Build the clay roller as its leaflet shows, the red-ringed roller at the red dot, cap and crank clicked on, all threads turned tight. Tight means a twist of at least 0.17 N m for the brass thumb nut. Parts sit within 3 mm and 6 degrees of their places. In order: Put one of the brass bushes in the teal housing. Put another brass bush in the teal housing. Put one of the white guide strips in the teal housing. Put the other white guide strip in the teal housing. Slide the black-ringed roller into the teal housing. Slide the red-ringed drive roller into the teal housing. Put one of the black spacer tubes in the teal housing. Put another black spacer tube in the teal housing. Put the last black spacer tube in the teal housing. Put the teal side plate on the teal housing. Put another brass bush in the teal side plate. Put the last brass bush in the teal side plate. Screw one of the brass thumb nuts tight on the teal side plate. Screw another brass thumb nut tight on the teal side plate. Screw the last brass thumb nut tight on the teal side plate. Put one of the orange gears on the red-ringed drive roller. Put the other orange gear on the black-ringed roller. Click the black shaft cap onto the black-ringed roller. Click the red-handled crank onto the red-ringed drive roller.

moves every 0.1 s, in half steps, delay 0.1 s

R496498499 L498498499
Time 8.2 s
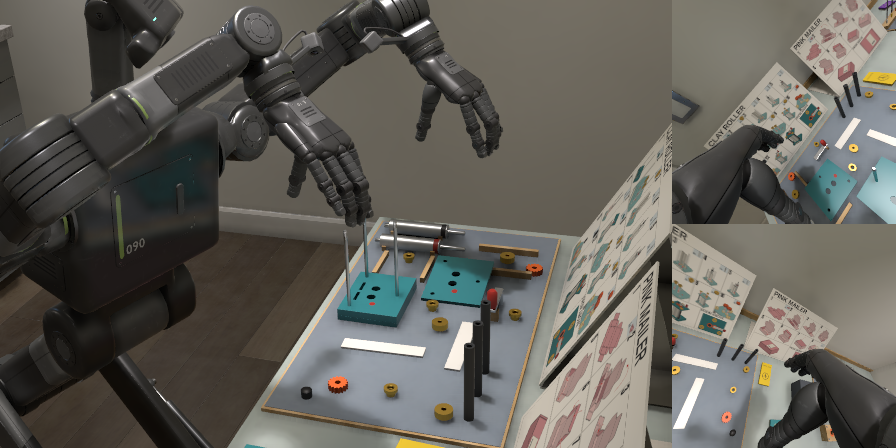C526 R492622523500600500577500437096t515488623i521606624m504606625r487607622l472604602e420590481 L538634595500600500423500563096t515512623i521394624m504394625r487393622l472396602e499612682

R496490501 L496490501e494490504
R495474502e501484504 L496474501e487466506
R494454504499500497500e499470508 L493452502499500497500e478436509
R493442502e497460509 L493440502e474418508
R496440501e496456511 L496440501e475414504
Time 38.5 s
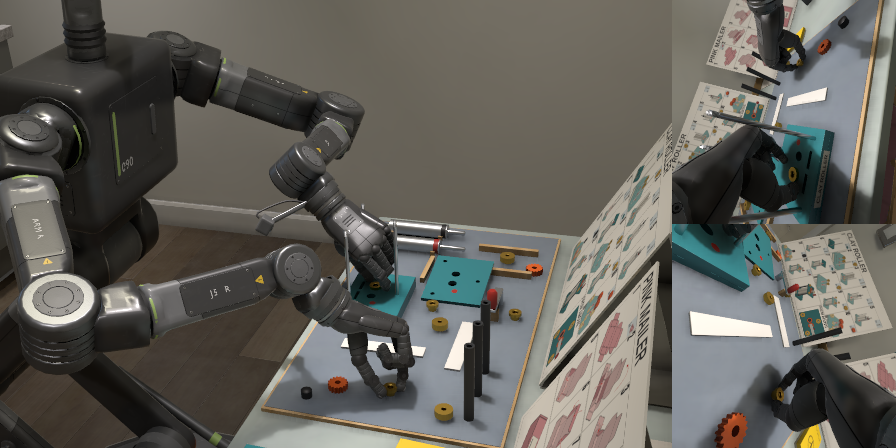C526 R509695522519591464593495537006t515532624i516560626m506544570r490540562l479540556e409644493 L507689586536591519442506581017t515477624i515432625m506457574r490460566l479461560e490652674

Rm500500497r500501497l500500498
hold
Rm500500497r500501497l500500498
hold
Rm500500497r500501498l500501498
Lt502502500
hold
R499492504m500501499r500501499l500501499 L499498504
R499484504 L499490504
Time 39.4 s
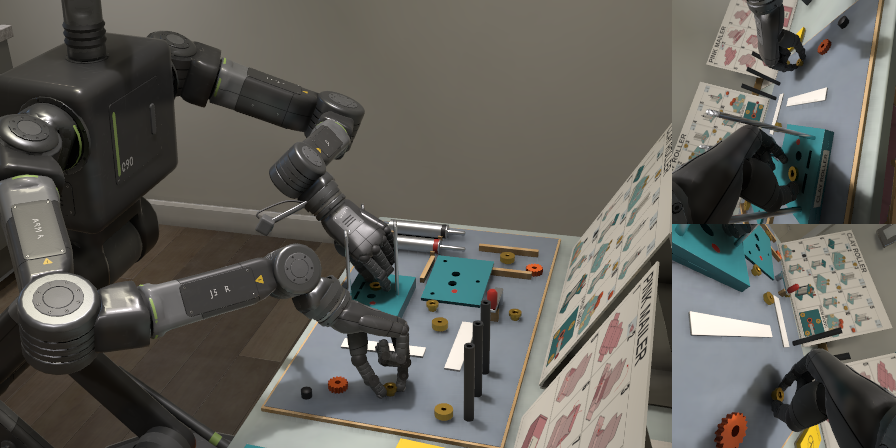C526 R509694522519591464593495537006t515531624i516560626m507544563r490542557l478541551e409644493 L507689586536591519442506581017t515476624i515432625m506457574r490460566l479461560e490652674

R499468515500502500500 L499468504t502503501
R497450533 L499436502498500499500t500501501
R495434562 L499406502t499498500e518452489
R494426585500502500500 L499386502t498495500e522440486
R494424602 L499378504e520436484
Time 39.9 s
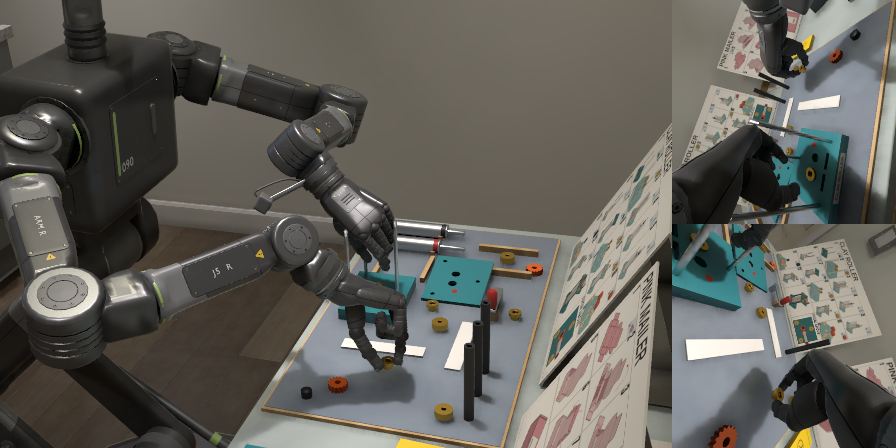C526 R509685529519591464593495536006t515531624i516560626m507545563r490542556l478542551e411643493 L507677586536592519442506581018t516477625i515432625m506457574r490460566l479461560e492648673

R493426606500504500500 L499382508499500502500e517440487
R492426607500504500500 L506396525498502506500
R493426606500504500500e575476541 L516416550494506511500
R493426606e578470548 L528438579493510514500
R492426607500502500500e580468555 L536454604491514520500
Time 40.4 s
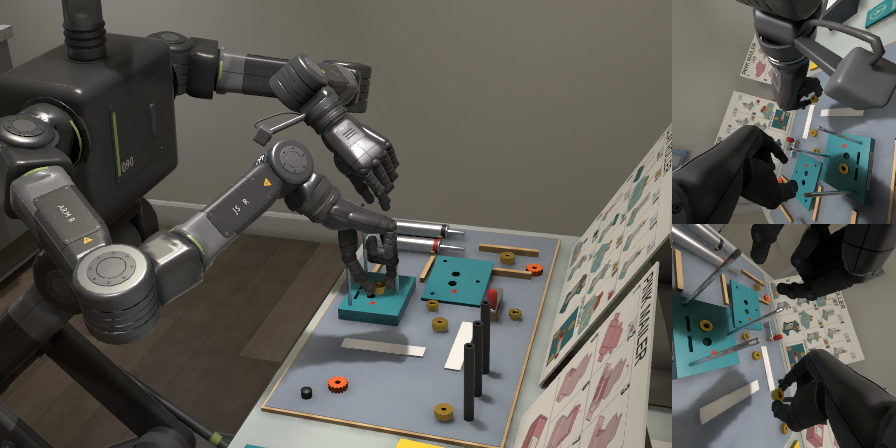C526 R507668552518591464594495533006t515531624i516560626m507545563r490542556l478542551e426639500 L508653591532593516444506582014t515474625i515432625m506457574r490460566l479461560e496635675

R492436609500504500500e581472564 L538466615490516522500
R492450609 L542470618490516524500
R492484597 L540470616491516525500
R494528572500502500500 L541468614493514525500
R496574543 L538470611494514523500
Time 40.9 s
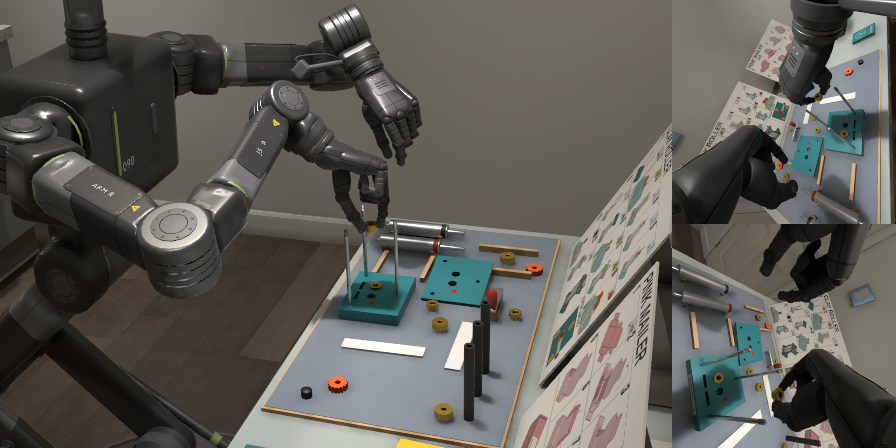C526 R505658577518591463595495531006t515531624i516560626m507545563r490542556l478542551e443633515 L517646618516599505454503589014t515474625i515432625m506457574r490460566l479461560e489633703

R495606520 L537470606494514523500
R496616505500500500500e482558502 L530474591495514520500
R496610499e479552499 L521480567497510516500
R499588497e483540500 L510490537499506510500
R497558497 L503494516
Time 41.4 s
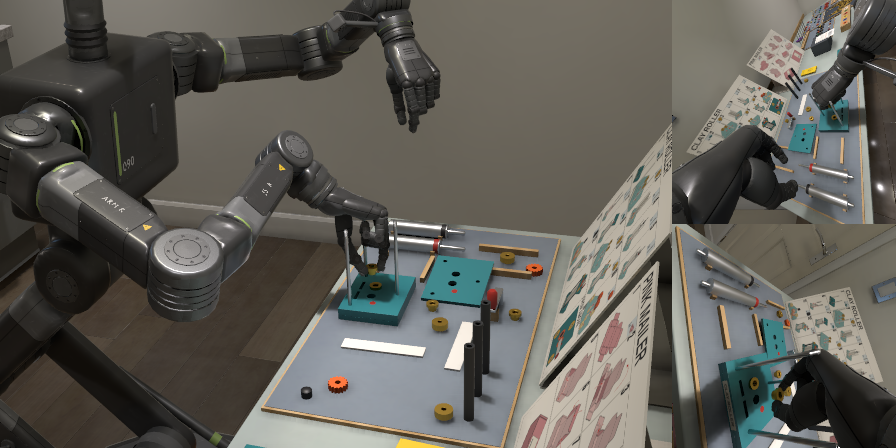C526 R505682581517591463595495531006t515531624i516560626m507545563r490542556l478542551e443645519 L524640639501600500463501593014t515474625i515432625m506457574r490460566l479461560e481631718

R497530497
hold
R498500499
L499498497
hold
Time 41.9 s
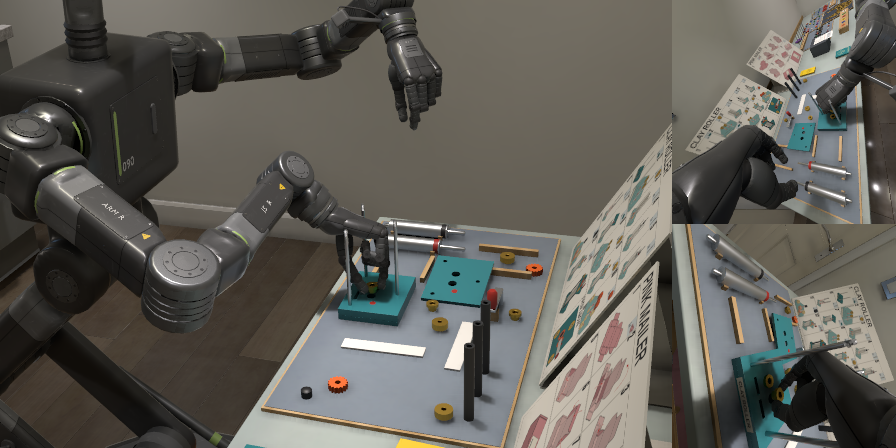C526 R505688581517591463595495531006t515531624i516560626m507545563r490542556l478542551e441649519 L524640640499600500463500593014t515474625i515432625m506457574r490460566l479461560e481631719

hold
hold
L496498499
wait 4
R497498497 L497498497
R498500495
hold
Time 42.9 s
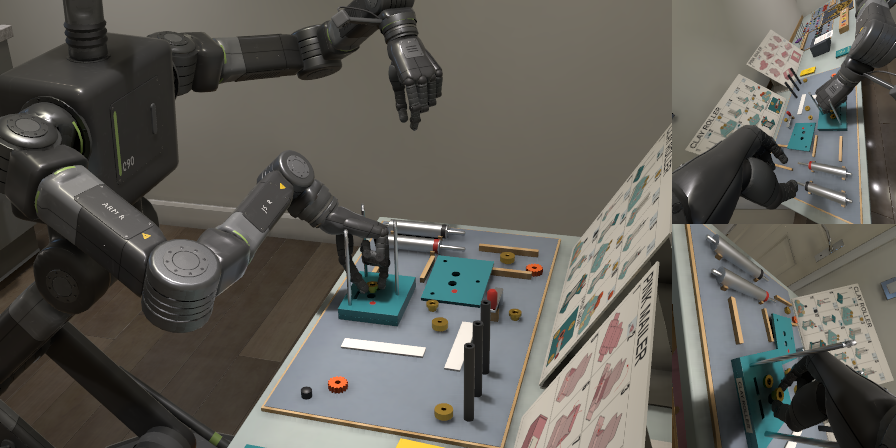C526 R505688581517591463595495531006t515531624i516560626m507545563r490542556l478542551e441649519 L524640640499600500463500593014t515474625i515432625m506457574r490460566l479461560e481631719

hold
hold
R493496495503500499500
R490496492504500499500
R490496492504500499500
R495498496
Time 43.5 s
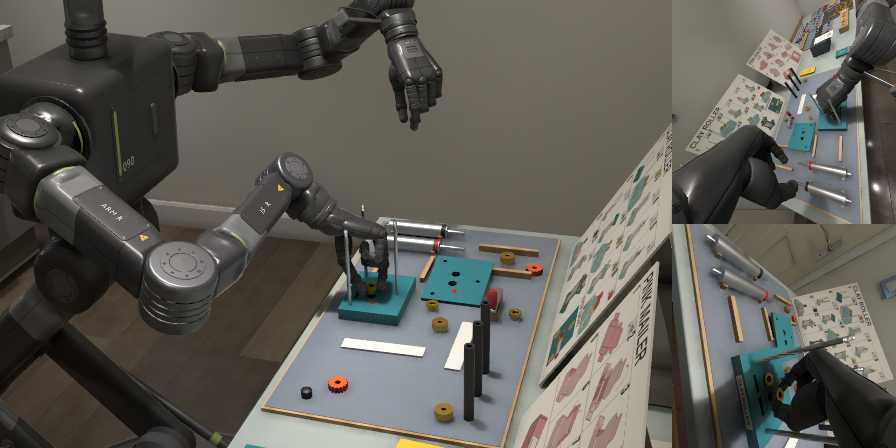C526 R504688580517592464595494531006t515531624i516560626m507545563r490542556l478542551e440649517 L524640640499600500463500593014t515474625i515432625m506457574r490460566l479461560e481631718

hold
hold
hold
hold
R498500499501500498500
R500502500
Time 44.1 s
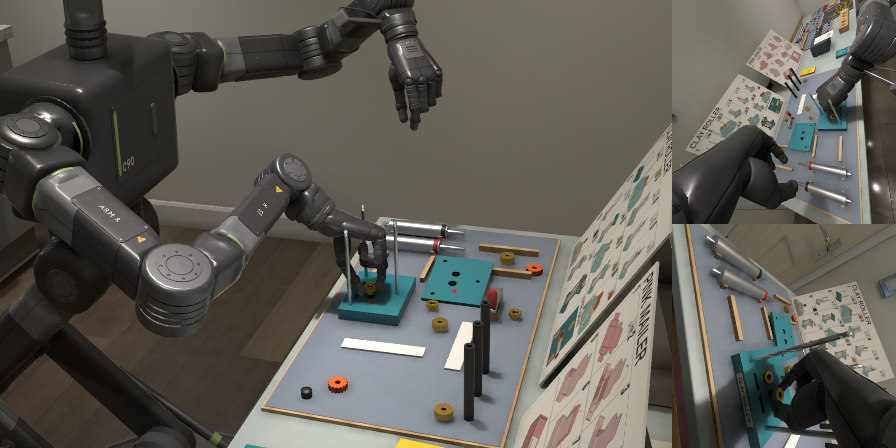C526 R504688580517592465595494531006t515531624i516560626m507545563r490542556l478542551e439649517 L524640640499600500463500593014t515474625i515432625m506457574r490460566l479461560e481631718

R500508500
R498508499
R498506499
hold
hold
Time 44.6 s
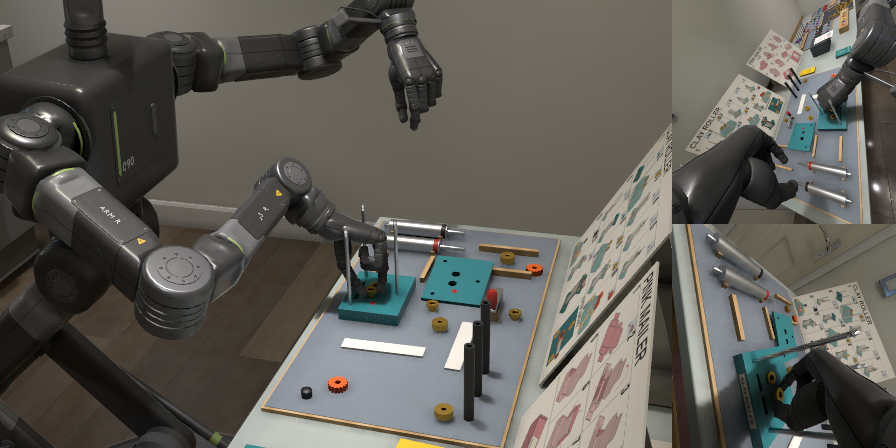C526 R504689580518592465595493531006t515532624i516560626m507545563r490542556l478542551e439650517 L524640640499600500463500593014t515474625i515432625m506457574r490460566l479461560e481631718

R496502499t502509498i502490496 L497498497
Rt501503499i501496499
Rt500499500i500501500
Rt500498500
Rt501497500i500501499
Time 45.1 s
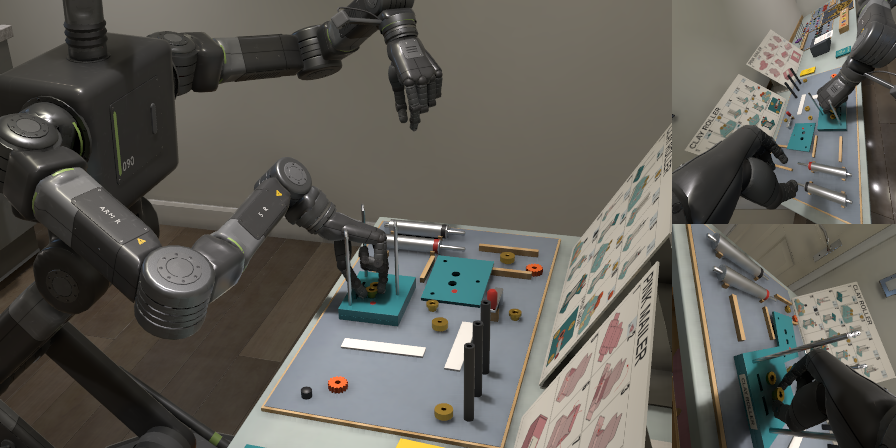C526 R504689580518592465595493531007t514531623i516563626m507545563r490542556l478542551e439650517 L524640640499600500463500593014t515474625i515432625m506457574r490460566l479461560e481631718

Rt501496500i500501499
Rt501494501i499503500
Rt501494501i499503500
Rt502494501
Rt502494501
